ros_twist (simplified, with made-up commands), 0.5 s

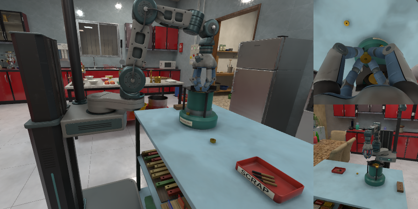R 530 -152 245, 0 0 -100, 17 99 0, 21, tips 0 -20 156, 20 0 157, 0 20 156, -20 0 157. Base. Camera 72 -758 374, 33 90 -29, 94 -34 2

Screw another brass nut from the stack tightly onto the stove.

twist: {linear: {x: 0.011, y: 0.215, z: 0.056}, angular: {x: 0.00, y: 0.01, z: 1.67}}
gripper: {position: 0.006}
thumb: {thumb_x: 0.000, thumb_y: 0.000, thumb_z: 0.000}
index: {index_x: 0.000, index_y: 0.000, index_z: 0.000}
middle: {middle_x: 0.000, middle_y: 0.000, middle_z: 0.000}
ring: {ring_x: 0.000, ring_y: 0.000, ring_z: 0.000}
cmd_vel: {linear: {x: 0.000, y: 0.000}, angular: {z: 0.000}}
